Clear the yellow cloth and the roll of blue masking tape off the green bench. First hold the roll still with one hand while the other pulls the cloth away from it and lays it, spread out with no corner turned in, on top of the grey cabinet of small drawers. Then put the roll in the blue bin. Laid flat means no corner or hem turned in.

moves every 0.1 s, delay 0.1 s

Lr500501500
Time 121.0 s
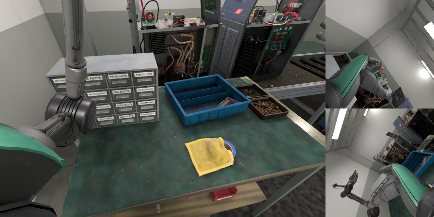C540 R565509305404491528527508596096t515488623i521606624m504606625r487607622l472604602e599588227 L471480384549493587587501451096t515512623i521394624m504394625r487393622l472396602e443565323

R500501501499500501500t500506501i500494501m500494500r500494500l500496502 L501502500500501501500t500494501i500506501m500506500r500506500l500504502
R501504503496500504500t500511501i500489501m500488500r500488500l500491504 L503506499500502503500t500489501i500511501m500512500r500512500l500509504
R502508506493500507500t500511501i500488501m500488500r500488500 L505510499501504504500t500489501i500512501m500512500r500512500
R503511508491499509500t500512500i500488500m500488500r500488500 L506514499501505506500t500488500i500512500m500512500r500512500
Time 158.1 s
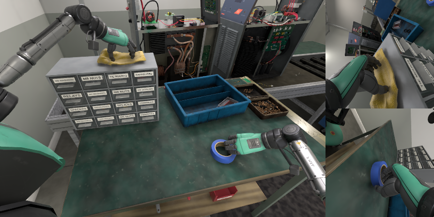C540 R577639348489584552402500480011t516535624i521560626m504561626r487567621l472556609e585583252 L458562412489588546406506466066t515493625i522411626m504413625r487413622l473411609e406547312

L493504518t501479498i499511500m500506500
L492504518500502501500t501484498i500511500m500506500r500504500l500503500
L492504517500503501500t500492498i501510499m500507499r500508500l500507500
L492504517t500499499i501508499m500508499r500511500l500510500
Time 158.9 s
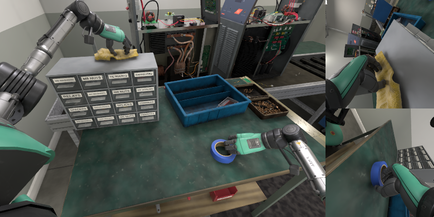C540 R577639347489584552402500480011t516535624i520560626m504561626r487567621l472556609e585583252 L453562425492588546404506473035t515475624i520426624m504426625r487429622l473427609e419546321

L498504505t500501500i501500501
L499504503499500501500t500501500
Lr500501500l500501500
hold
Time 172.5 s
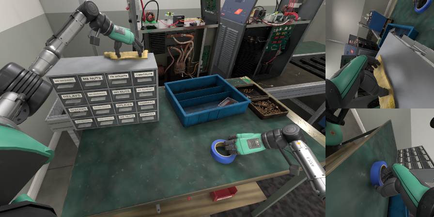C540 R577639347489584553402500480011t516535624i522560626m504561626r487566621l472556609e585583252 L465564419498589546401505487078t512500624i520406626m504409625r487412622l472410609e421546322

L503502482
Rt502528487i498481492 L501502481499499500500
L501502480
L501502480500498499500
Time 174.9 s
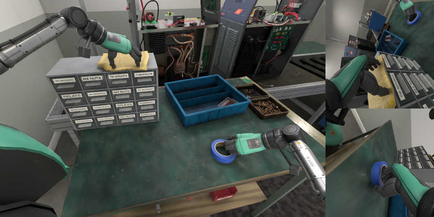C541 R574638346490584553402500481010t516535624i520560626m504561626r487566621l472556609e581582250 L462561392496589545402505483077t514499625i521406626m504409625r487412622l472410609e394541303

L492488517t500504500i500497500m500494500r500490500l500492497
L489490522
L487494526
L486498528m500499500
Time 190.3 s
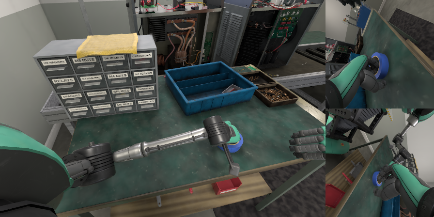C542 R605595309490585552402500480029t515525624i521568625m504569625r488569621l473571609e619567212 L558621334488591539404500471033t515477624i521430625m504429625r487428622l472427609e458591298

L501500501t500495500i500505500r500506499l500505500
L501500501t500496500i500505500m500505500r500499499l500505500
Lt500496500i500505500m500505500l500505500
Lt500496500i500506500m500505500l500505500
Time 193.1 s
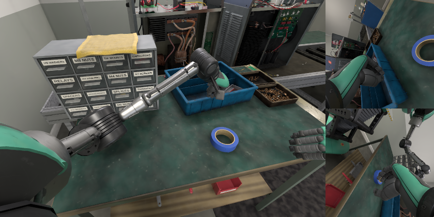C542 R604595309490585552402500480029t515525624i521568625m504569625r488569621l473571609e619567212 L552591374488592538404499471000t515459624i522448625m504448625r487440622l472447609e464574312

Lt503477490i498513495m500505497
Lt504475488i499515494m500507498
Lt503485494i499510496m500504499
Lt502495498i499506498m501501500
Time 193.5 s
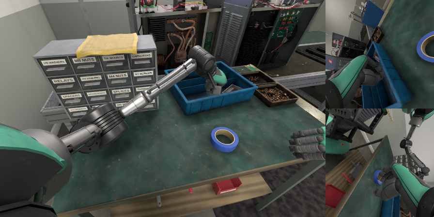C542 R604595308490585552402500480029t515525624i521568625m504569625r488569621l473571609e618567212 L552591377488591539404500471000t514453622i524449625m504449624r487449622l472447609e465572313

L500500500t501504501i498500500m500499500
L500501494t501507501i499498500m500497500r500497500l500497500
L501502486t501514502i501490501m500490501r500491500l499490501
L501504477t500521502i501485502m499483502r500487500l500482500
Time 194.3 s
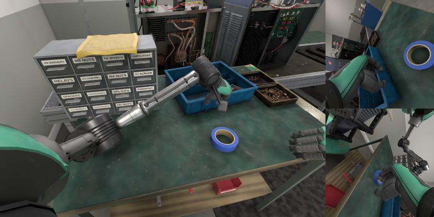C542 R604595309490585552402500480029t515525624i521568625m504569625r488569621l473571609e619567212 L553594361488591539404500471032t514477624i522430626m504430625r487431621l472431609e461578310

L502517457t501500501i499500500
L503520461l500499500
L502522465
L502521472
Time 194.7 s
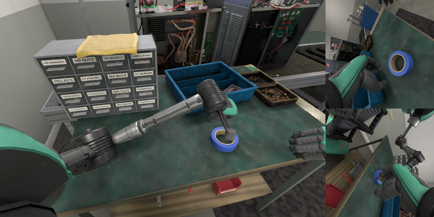C542 R604595309490585552402500480029t515525624i521568625m504569625r488569621l473571609e619567212 L554602343488591539404500471034t515477625i521429626m504429626r487429621l473427609e458585305

L501520479m500501500
L501518486
L500514491
L500509496
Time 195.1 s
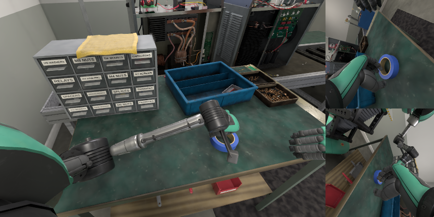C542 R604595309490585552402500480029t515525624i521568625m504569625r488569621l473571609e618567212 L554611335488591539404500471033t515477625i521429626m504429626r487429621l473427609e456589300

hold
hold
hold
L500504500
L500508500
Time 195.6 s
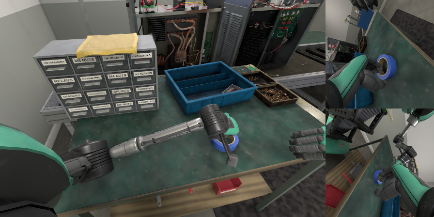C542 R604595309490585552402500480029t515525624i521568625m504569625r488569621l473571609e618567212 L554612335488591539404500471033t515477625i521429626m504430626r487429622l473427609e456590299

L499512500
L499514500
L500515499
L500513499
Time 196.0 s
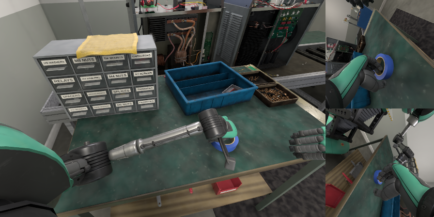C542 R604595309490585552402500480029t515525624i521568625m504569625r488569621l473571609e618567212 L554617335488591539404500471033t515477625i521429626m504430626r487429622l473427609e455591298

L500510500
L500508500
L500504500
hold
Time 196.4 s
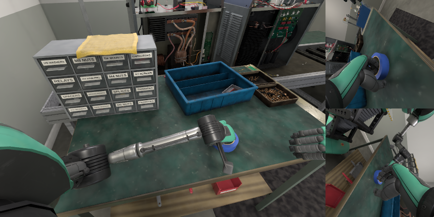C542 R604595309490585552402500480029t515525624i521568625m504569625r488569621l473571609e618567212 L554622334488591539404500471033t515477625i521429626m504430626r487429622l472427609e454592296

hold
Lt500493500i500506500m500506500r500505500l500505500
hold
Lt500493500i500507500m500506500r500505500l500505500
Lt500494500i500507500m500506500r500501500l500505500
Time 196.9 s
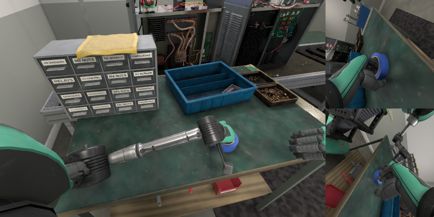C542 R604595309490585552402500480029t515525624i521568625m504569625r488569621l473571609e618567212 L554622334488591539404500471025t515473625i521433626m504434626r487432622l472430609e454592296

Lt500494500i500507500m500506500r500499500l500505500
Lt500494499i500508499m500506499l500505500
Lt500498499i500508499m500506499l500505500
Lt500492498i500506498m500503499r500501500l500506500
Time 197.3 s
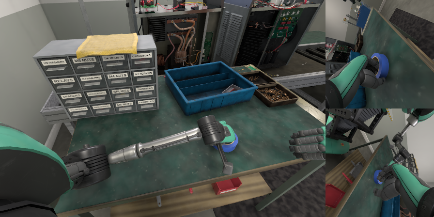C542 R604595309490585552402500480029t515525624i521568625m504569625r488569621l473571609e618567212 L554622334488591539404500471013t515467625i521439626m504440626r487432622l472436609e454592296

Lt502477491i499513495m501505497r500503499l500508500
Lt504463483i499518492m501508496r501505499
Lt505460479i499521490m501510495r501505499
Lt505462480i499522490
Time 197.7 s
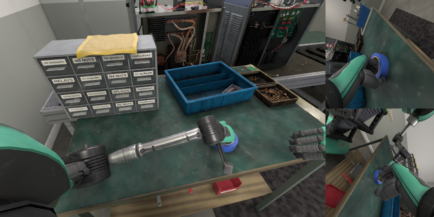C542 R604595309490585552402500480029t515525624i521568625m504569625r488569621l473571609e618567212 L554622334488591539404500471010t515465624i521441626m504441625r487434621l472444609e454592296

Lt505463481r500504499
Lm500511495
hold
hold
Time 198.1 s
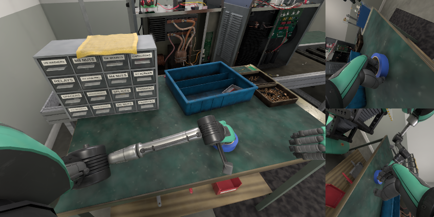C542 R605595309490585552402500480029t515525624i521568625m504569625r488569621l473571609e619567212 L554622335488591539404500471009t516465624i522441626m504441625r488435621l472445609e454592296

hold
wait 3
L500497500
L500492500
L500485502
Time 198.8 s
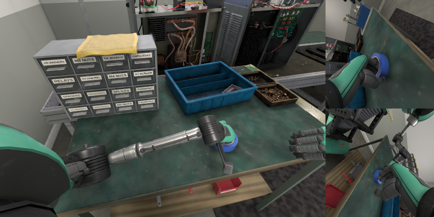C542 R604595309490585552402500480029t515525624i521568625m504569625r488569621l473571609e619567212 L554621334488591539404500471009t516465624i523441626m504441625r488435621l472445609e454592296

L500480504
L499473507
L499468511
L499465515
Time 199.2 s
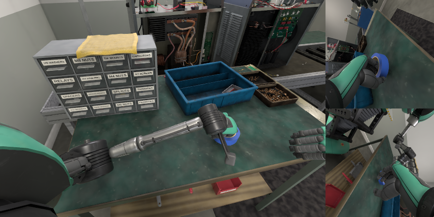C542 R604595309490585552402500480029t515525624i521568625m504569625r488569621l473571609e618567212 L554612337488591539404500471009t516465624i523441626m504441625r488435621l472445609e456590299

L499464519
L497467525
L497473531
L496480537
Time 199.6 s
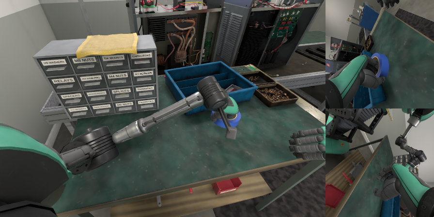C542 R604595309490585552402500480029t515525624i521568625m504569625r488569621l473571609e618567212 L553597346488591539404500471009t516465624i523441626m504441625r488435621l472445609e459585305

L496486543
L495492547
L495494548
L495495548
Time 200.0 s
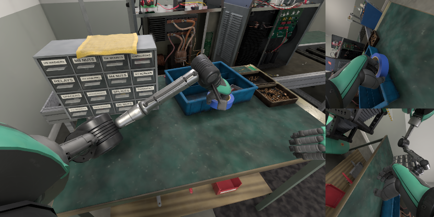C542 R604595309490585552402500480029t515525624i521568625m504569625r488569621l473571609e619567212 L551592365488592538404499471009t516465624i523441626m504441625r488435621l472445609e461578310

L495496548
L495499546
L496501543
L497504537
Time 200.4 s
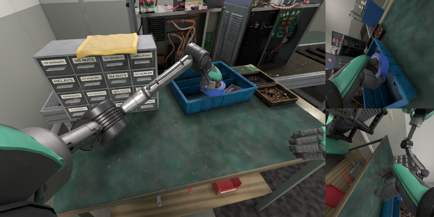C542 R604595309490585552402500480029t515525624i521568625m504569625r488569621l473571609e618567212 L549591385488592538404499471009t516465624i523441626m504441625r488435621l472445609e466570314

L497506531
L497507523
L498506516
L499504508
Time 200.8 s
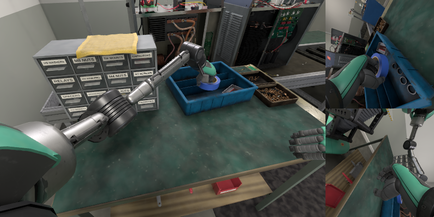C542 R604595308490585552402500480029t515525624i521568625m504569625r488569621l473571609e618567212 L548594398488592538404499471009t516465624i523441626m504441625r488435621l472445609e471564316

hold
Lt504463481i497523490r500505498
hold
hold
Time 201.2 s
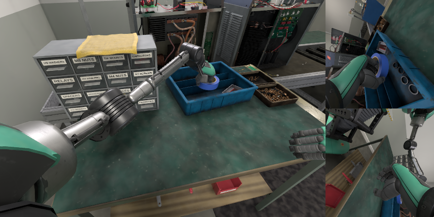C542 R604595308490585552402500480029t515525624i521568625m504569625r488569621l473571609e618567212 L548595399488591539404500471009t516465624i522441626m504441625r488435621l472445609e472563317

L500505500
L500512500
L500519499499500501500
L500523499499500502500
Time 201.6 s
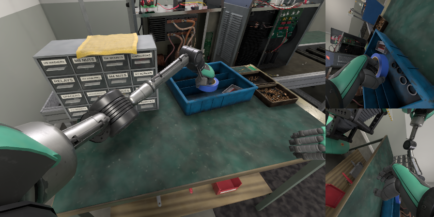C542 R604595309490585552402500480029t515525624i521568625m504569625r488569621l473571609e618567212 L548598399488591539404499471009t516465624i522441626m504441625r488436621l472445609e472564316

L501526500500500502500
L501528500500500502500
L500527499500500502500
L499524499
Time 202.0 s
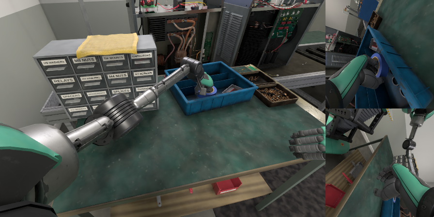C542 R604595309490585552402500480029t515525624i521568625m504569625r488569621l473571609e618567212 L548610399485591538404496471009t516465624i522441626m504441625r488436621l472445609e475566315

L500519500500500501500
L500514500
L500509500
L500507499
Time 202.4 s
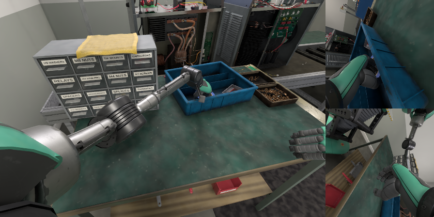C542 R604595309490585552402500480029t515525624i521568625m504569625r488569621l473571609e619567212 L548618399483591538405495471009t516465624i522441626m504441625r488436621l472445609e477567313

hold
hold
L500504500t503463481r500502499
hold
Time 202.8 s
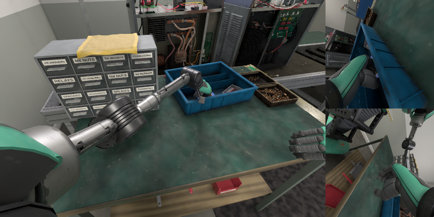C542 R605595309490585552402500480029t515525624i521568625m504569625r488569621l473571609e619567212 L549618399484591538405496470009t516465624i522441626m504442625r488436620l472445609e478567313

hold
L500504499499500501500t502471487i498517493m501508496r500502500
Lt500490497i499506498m500503499r500501500
Lt500501500i501500500m500499500r500499500l500499500
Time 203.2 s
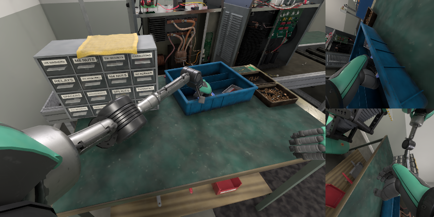C542 R605595309490585552402500480029t515525624i521568625m504569625r488569621l473571609e619567212 L549618399484591537405495470009t515465624i521441626m504442625r488436621l472445609e478567313

Lt501501500i501499500m500498500l500498500
Lt501501500i501498500m500497500r500497500l500497500
L499503500t500501500i500497500m500497500r500497500l500497500
Lt500505500i500494500m500494500r500494500l500493500
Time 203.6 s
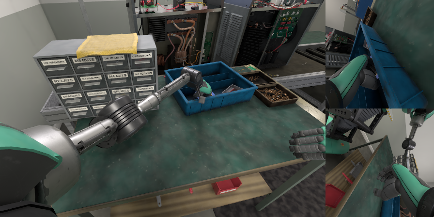C542 R605595309490585552402500480029t515525624i521568625m504569625r488569621l473571609e619567212 L549618399484591537405495470014t515468625i522439626m504439625r488434621l472443609e478567313

Lt500509499i500490499m500492500r500491501l500488500
Li500489499m500494500r500493501
Lt500504500i500490500r500497501l500492500
Li500492501r500501500
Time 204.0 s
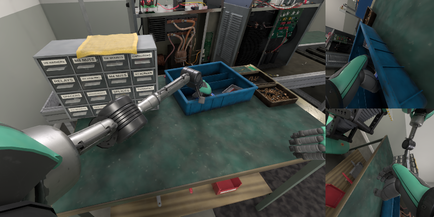C542 R604595309490585552402500480029t515525624i521568625m504569625r488569621l473571609e619567212 L548619399483591537405495470029t515476624i521432624m504432625r488426621l472432609e478567313

Lt500499500r500503500
Lr500504500
Li500498501
L500501500i500499501
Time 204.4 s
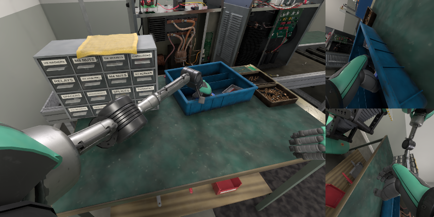C542 R604595309490585552402500480029t515525624i521568625m504569625r488569621l473571609e619567212 L548619399484591537405495471031t515475624i521428625m504431625r488429622l472429609e478567313

L500497500i500500501
L499493500i500500501
L500485500i500502500
L500478500i500503500
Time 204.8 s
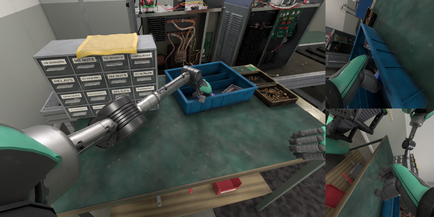C542 R604595309490585552402500480029t515525624i521568625m504569625r488569621l473571609e618567212 L548617399483591537405495471031t516475624i521428626m504431625r488430622l472429609e477567313

L500469500i500503499r500501500
L499463499
L500457498i500501500
L501453497
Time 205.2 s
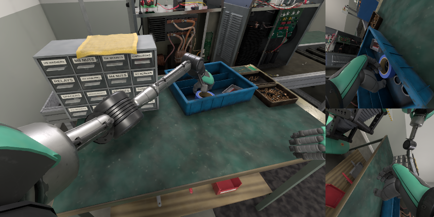C542 R604595309490585552402500480029t515525624i521568625m504569625r488569621l473571609e618567212 L548603399483591537405495471029t516475624i521431625m504431625r488431622l472429609e475564315

L503453492e495486507
L505455485
L507459477
L509462472
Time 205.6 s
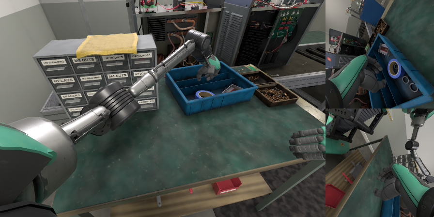C542 R604595308490585552402500480029t515525624i521568625m504569625r488569621l473571609e618567212 L550583394483591538405495471029t515475624i521431625m504431625r488431622l472429609e473559318

L510468469
L509473470
L508479475
L506484482
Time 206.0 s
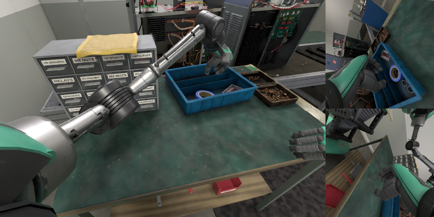C542 R604595309490585552402500480029t515525624i521568625m504569625r488569621l473571609e618567212 L554570381483591538405495471029t515475624i521431625m504431625r488431622l472429609e473558318

L503492490
hold
L500500500
hold
